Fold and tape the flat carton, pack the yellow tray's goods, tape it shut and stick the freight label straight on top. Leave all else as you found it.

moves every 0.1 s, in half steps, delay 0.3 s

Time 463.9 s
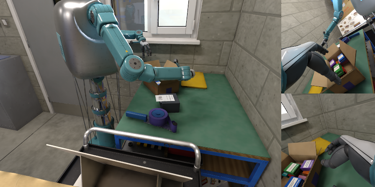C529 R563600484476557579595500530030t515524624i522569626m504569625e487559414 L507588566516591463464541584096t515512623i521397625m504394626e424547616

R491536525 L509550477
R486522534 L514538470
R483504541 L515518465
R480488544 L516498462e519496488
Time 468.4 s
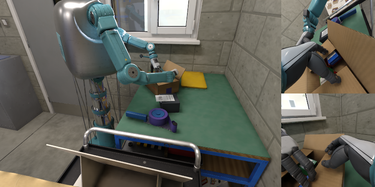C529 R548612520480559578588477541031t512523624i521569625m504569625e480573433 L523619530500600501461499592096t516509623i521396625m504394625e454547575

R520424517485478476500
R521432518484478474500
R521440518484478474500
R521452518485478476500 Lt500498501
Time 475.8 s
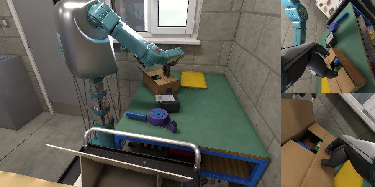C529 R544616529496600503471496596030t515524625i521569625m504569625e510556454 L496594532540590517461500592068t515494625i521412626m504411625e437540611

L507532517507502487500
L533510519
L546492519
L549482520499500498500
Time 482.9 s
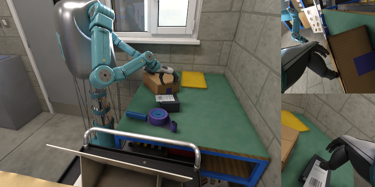C529 R538603468520597515598481496050t515514624i522579625m504579626e452567411 L523617550586546478521506598071t515497624i521411625m504411625e432555603

L503514489499498503500 B501508497
L504514486499496503500t511495500 B502509496
L503514485 B502510496
L505514484 B502512495
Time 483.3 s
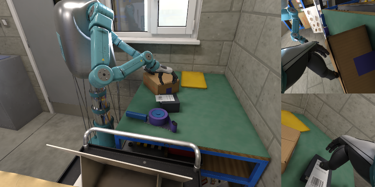C529 R537603470520597515598481495050t515514624i522579625m504579626e451567413 L523617550586546478521506597071t515497624i521411625m504411625e432555604

L506514481499496503500 B502513495
L506514481 B503513495
L505514481t511494500 B503514494
L507514480500496504500 B503515494
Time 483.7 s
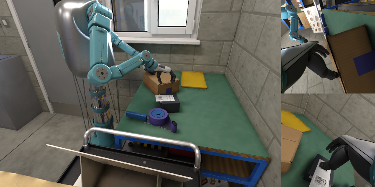C529 R535603473520597515598481494050t515514624i522579625m504579626e448567417 L523617550586546478521506598071t515497624i521411625m504411625e433556607

L506514478 B503515494
L506514478499496503500 B503515494
L508514477499496503500 B503516493
L507514477i501504500 B503516493
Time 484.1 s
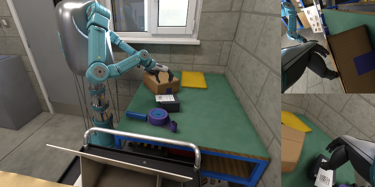C529 R532603477520597514598481492050t515514624i522579625m504579626e445567422 L523617550586546479521506598071t515496624i521411625m504411625e434557610

L507514477499496503500i501504501 B503516493
L507514477 B502516493
L509514476498496504500 B502516493
L506514475t511494501 B503516494
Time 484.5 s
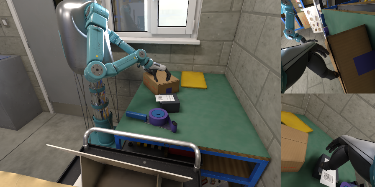C529 R529603481521597514598481490050t515514624i522579625m504579626e441567428 L523617550586546479521506598070t515496624i521411625m504411625e435558613

L506514475 B503516494
L507514477499496503500 B503515494
L506514480i502502500 B503514494
L507514481 B502513495
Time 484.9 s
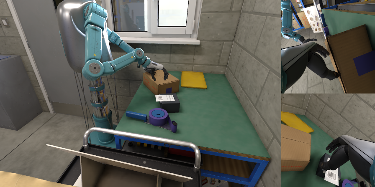C529 R526603486521597513597481488050t515514624i522579625m504579626e436567434 L523617550586546479521506598070t515497624i521412626m504411625e435558615

L506514484498498504500 B502512495
L505514485 B502511495
L505514485498498504500i503501499 B502510496
L503514486 B502509496
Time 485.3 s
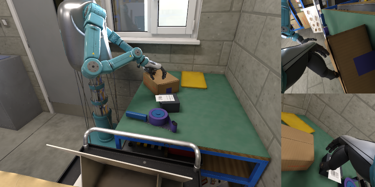C529 R524603489521597513597481486050t515514624i522579625m504579626e433567440 L523617550587545479521506598070t515496625i521412626m504411625e436559617

L504514488 B501508497
L502514489498500504500 B501507497
L502514492t512493500i502501501 B501505498
B501504499
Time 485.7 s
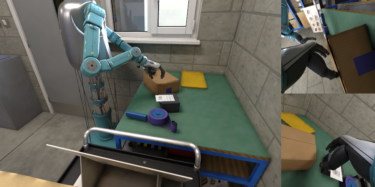C529 R522603492521597513597481485050t515514624i522579625m504579626e430567444 L523617550587545479520506598070t515496625i521412625m504411625e437559619

L499514496
B500501499
Li502501500
Lt512494500
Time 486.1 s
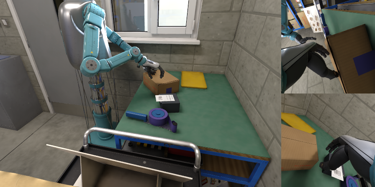C529 R521603494521597513597481485050t515514624i522579625m504579626e429567446 L523617550586545479521506598069t515495625i521411625m504411625e437560619

Lt512494500
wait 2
L502502499500500500500i502500501 E493500
E472501
E440502
Lt508495500 E407503
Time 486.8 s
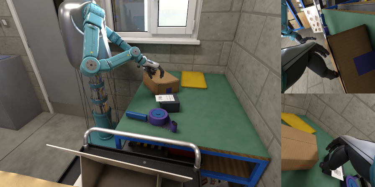C529 R521603494521597513597481484050t515514624i522579625m504579626e429567447 L523617550587545479521506598070t515495624i521411625m504411625e437559619

Lt508496500 E379504
Lt507496500 E362505
Lt506496500i500501499 E357505
E366504
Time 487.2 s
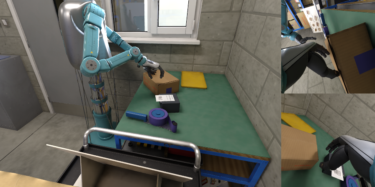C529 R521603494521597513597481484050t515514624i522579625m504579626e429567446 L524616550587545479521505598069t518495624i522411626m504411625e437559620

Lt505497500 E386503
E418502
Lt504497500 E453502
hold
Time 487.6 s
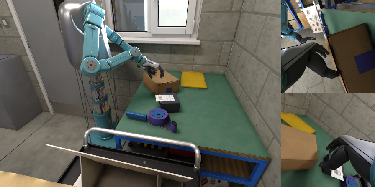C529 R521603494521597513597481484050t515514624i522579625m504579626e429567447 L524616550587545479521505598069t518495624i521410625m504411625e437559620

Lt504497500
Lt503497500i501501501
hold
Lt503498500
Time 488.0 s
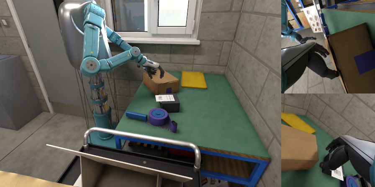C529 R521603494521597513597481484050t515514624i522579625m504579626e429567446 L524616550587545479521506598070t517495624i521410625m504411625e437559620

Lt502498500
R500502498500502500500
R497504492500506500500 Lt502498501
R492508483500514502500
R486512470502524504500 Lt502499501
R483516460502532504500 Lt502499500i502501500
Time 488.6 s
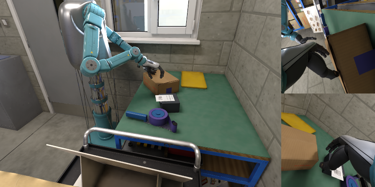C529 R521603493521597513597481484050t515514624i522579625m504579626e429567447 L524616550587545479521506598069t516495624i521411626m504411625e437559620

R480518456502536504500
R480520454502538504500
R478520454503540506500 Lt502499500i502500500
R478520454503540506500e477512529 Lt502500500
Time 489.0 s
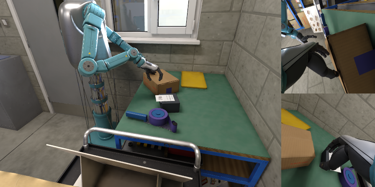C529 R518605488521597511593483469050t515514624i522579625m504579626e423569450 L524616550587545478521506598069t516495625i521411626m504411625e437559620

R480518454502538504500
R480520454502538504500 Lt502500500
R478520454503538506500
R478520454503538506500 Lt502500500
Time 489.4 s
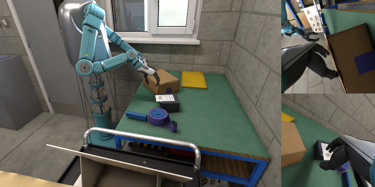C529 R514609478521598507581487443050t515514624i522579625m504579626e417572457 L524616550587545479521506598069t516495625i521411626m504411625e437559619

R480518454503538506500e500506512
R480518454501538504500e507500495 Li501499499
R480518454501538504500e508502499
R480520454503538506500e507504507
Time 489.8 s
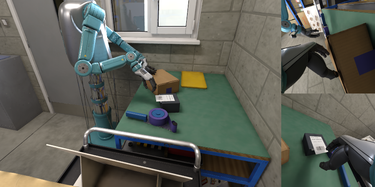C529 R509613468519598504563491423050t515514624i522579625m504579626e414575464 L524616550587545479521506598069t515495624i521411626m504411625e437559619

R480518454503538506500e512500497 Lt502501500
R478518454503538506500e511500495 Li502499501
R480518452502540504500e511506505
R480520454502540504500
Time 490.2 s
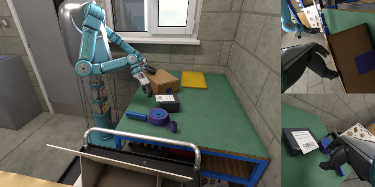C529 R504617458516599501539494408050t515514624i522579625m504579626e415575464 L524616550587545479521506598069t515495624i521411625m504411625e437559619

R480518454503538506500
R478518454503538506500 Lt503501500
R480518454502538504500e518504502
R480520454502538504500e521502493
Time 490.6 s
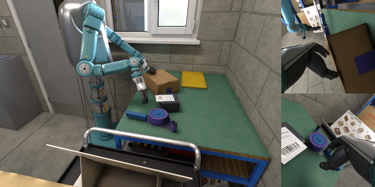C529 R500621448513599499512497401050t515514624i522579625m504579626e417576465 L524616550587545478521506598069t514495624i521411625m504411625e437559619

R482518454503536506500
R483516458503532506500 Lt504502500
R488510469501524504500
R492508481500516502500 Li501498500
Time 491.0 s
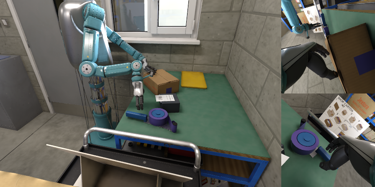C529 R495625438510600498484500401050t515514624i522579625m504579626e421577466 L524616550587545478521506598069t514495624i521411626m504411625e437559619

R497504492
hold
hold
hold
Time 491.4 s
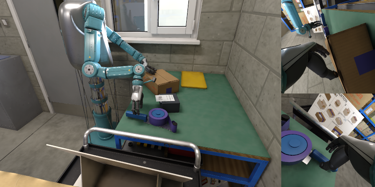C529 R492628432507600498466500406050t515514624i522579625m504579626e425578466 L524616550587545478521506598069t514495624i521411626m504411625e437559619

Li501498500
hold
R502500498
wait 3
R502514502 L500508500t505502500i502498499
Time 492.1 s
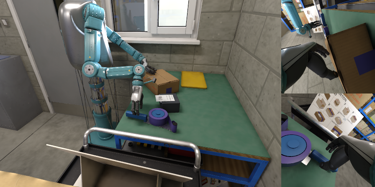C529 R492628431507600498465500406050t515514624i522579625m504579626e425578466 L524616550587545478521506598070t514495624i521411626m504411625e437559619

R504528501 L500512500499500504500
R504542501500502500500 L500516500t505503501
R502550502 L498516500501500504500
R502550504 Li502498501
R502544502 Lt506502500
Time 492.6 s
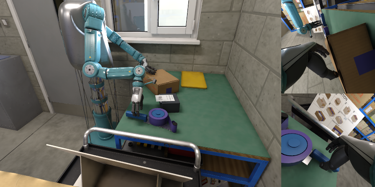C529 R492630431507600498465500406050t515514624i522579625m504579626e425578467 L524617550586545478521506598070t515496624i521411625m504411625e437559619

R502530500 Li503497501
R502518500
R502508500 L500512500501498504500t507502500
hold
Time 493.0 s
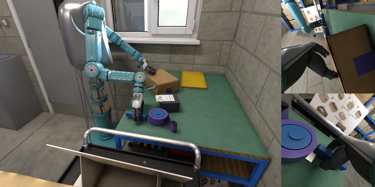C529 R492640432506600498465500406050t515514624i522579625m504579626e427579469 L524617550586546478521507597070t513496625i520411625m504411625e437559619

Li504497500
hold
Rt500502500i500497500m500498500
Rt500504500i500495500m500495500
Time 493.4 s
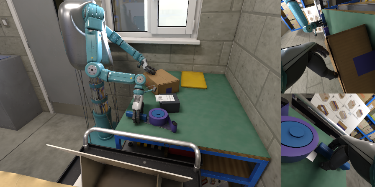C529 R492642432506600497464500407050t515514624i522579625m504579625e428580470 L524617550586546478521507597070t513496625i520411626m504411625e438559619

Rt500504500i500495500 Li504497499
Rt500504500i500495500 Lt508501499
Rt500504500i500495500m500495500
Rt500504500i500495500m500495500 Lt508501500
Ri500494500 Li504498500
Rt500504500i500494500m500495500
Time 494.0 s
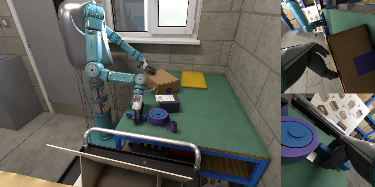C529 R492642431506600497464500407042t515518624i521574626m504578625e428580470 L524617550586546478521507598070t513496624i521410625m504411625e438559619

Ri500494500m500495500
Rt500504500i500494500m500495500 Lt508501500
Rt500504500i500494500m500494500 Li504499501
Rt500504500i500499500 Lt509501500
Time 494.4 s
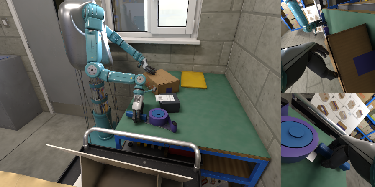C529 R492642431506600497465500406034t515522624i521567626m504576625e428580470 L524617550586546478521507598071t514496624i521410625m504411625e438559618

Rt500504500m500494499
R502506504t500504500m500494499
Rt500504500
Rt500504500m500495500 Lt509500501
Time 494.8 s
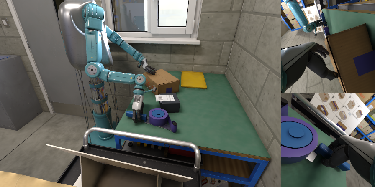C529 R492642431506600497465499407026t515527624i522563626m504574626e428580470 L524617550586546478521507598071t514496624i521411625m504411625e438559619

Rt500499500
hold
Rm500495500
Rm500495500
Rm500495500
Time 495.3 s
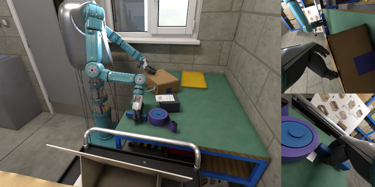C529 R492642431506600497465500406021t515530625i522564626m504570625e428580470 L524617550586546478521507598070t514496624i521411626m504411625e438559619

Rm500494500
hold
Rm500494500
Rm500493499
Rm500493499
Rm500493499
Rm500494500
Lt509500499
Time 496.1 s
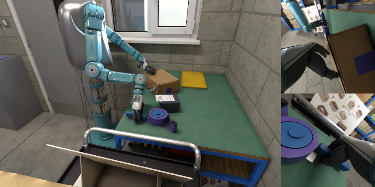C529 R492642431506600497465499406021t515528625i522563626m504565626e428579470 L524617550586546478521507598070t514496625i521411626m504411625e438559619

Rm500493499
Rm501493499
Rt500508498i499493498m501495498 Li503499499
Rt502523493i499484495m501492496
Rt504535485i499477490m501487493
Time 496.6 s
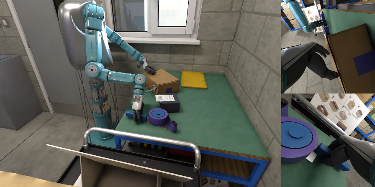C529 R492642431506600497465499406019t515528625i522563626m503562626e428579469 L524617550586546478521507597071t514496624i521410626m504411625e438559619

Rt504536483i499476489m500487494 Lt509499501i503499500
Rt503524488i497481491m500492497
Ri497483492 Li503499501
Ri499481491m500495498
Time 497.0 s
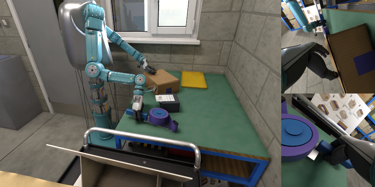C529 R493643432506600498465500406000t516545620i523553622m505552621e428580470 L524617550586546479521507598071t514496624i521410625m504411625e438559619

Rt504520489m500494498 Li503499501
Rt510520490i498489494m501492493
Rt514520489i498488493m501485488
Rm500485488 Li503499500
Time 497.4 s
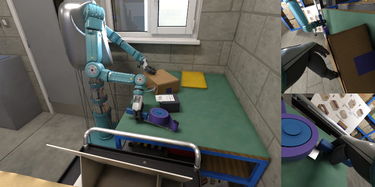C529 R492643432507600498464500407000t515546619i522553623m504549621e428580470 L524617550586546479521507598070t514496624i521411625m504411625e438559619

Rt511517491m500486487
Ri496484491m502488486
Rt511516490i496486493m504489486
Rt511516490m505490485
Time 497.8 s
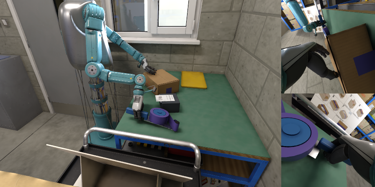C529 R492643432507600498465500406000t520549619i524556624m505537612e428580470 L524617550586546478521507598070t514496624i521410626m504411625e438559619

Rm503491485 Li502500500
Rm501493488 Lt509499500
Rt509517489m500495492
Rm500497496
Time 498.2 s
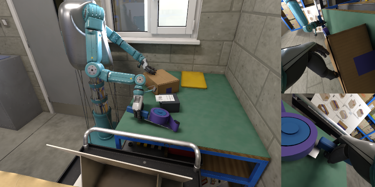C529 R492643432507600498465500406000t523550619i522558624m508526597e428580470 L524617550586546478521507598070t514496624i521411625m504411625e438559619

hold
Lt509498501
Rt504512492i499491493m497507501
Rt509511492i499490493m497504498
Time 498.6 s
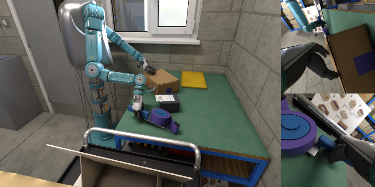C529 R492643432507600498465500406000t532554616i521549620m508523591e428580470 L524617550586546478521507598071t514496624i521411625m504411625e438559619

Ri498488491 Li503500500
Rt504510493i495487489
Rt502508494i497491493 Lt509498500
Ri498495496
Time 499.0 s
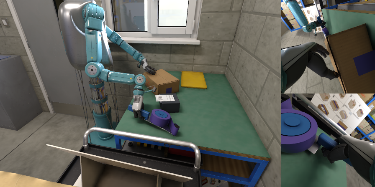C529 R492643432507600498465500406000t540558612i521543615m506527590e428580470 L524617550586546479521506598070t514496625i521411625m504411625e438559619

Rt501508494i499497499
hold
Ri499498499
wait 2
Rt508508493i499495493m500501494
Li503500501
Rt507508493m500501494
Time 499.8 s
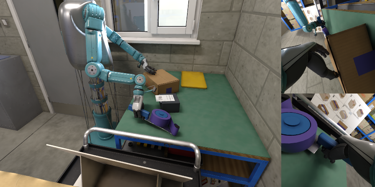C529 R492643432507600498465500406000t541560609i520538611m505527589e428580470 L524617550586546479521506598070t514496624i521410625m504411625e438559619

Rt505508493i500498498m500501494
Rt505507493i500498498m500502494
Rt504507493m500502495
Rt504507493i501498497m500503495
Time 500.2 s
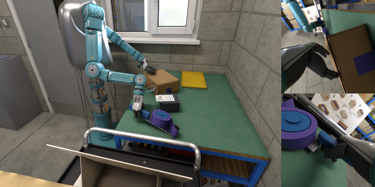C529 R492643432506600498465500406000t548562607i519536606m505528582e428580470 L524617550586546478521507598070t514496624i521411626m504411625e438559619

Rt503507493m500503495
Rt502507493m500503495 Lt509497500i504500500
hold
Li504500499
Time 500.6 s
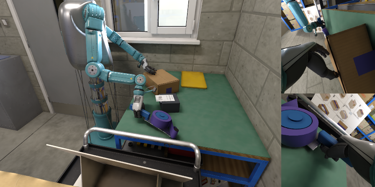C529 R492643432506600498465500406000t552564604i520536605m505531575e428580470 L524617550586546478521507598070t514496624i521411626m504411625e438559619

Rt504506493i500498497m500503495
Rt505506493i501497496
Rt506506493i501497496
Rt507505493i501497496
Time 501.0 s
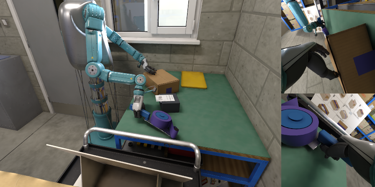C529 R492643432506600498465500406000t553565602i520536605m505532573e428580470 L524617550586546478521507598070t514496624i521410625m504411625e438559619

R502496500t507505492 Li503501501
Rt507505492i501497497
hold
hold
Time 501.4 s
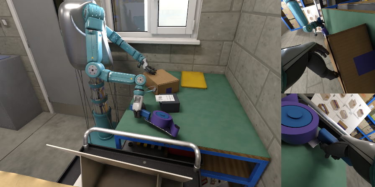C529 R492643432505600498465500407000t557568598i521535601m506534570e428580470 L524617550586546479520507598071t514496624i521410625m504411625e438559619

Rt481513493i498495491m499504497
Rt476519491 Li503501500
Rm499504497
Rt488517488i499496496m500504497
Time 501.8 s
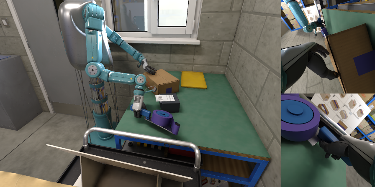C529 R492643432505600498465500407000t560569596i522535601m506534570e428580470 L524617550586546478521507598070t514496624i521410625m504411625e438559619

Rt493515487m501504496 Lt510497501i503502501
Rt495516485i499494496m502503495
Rm503502494
hold
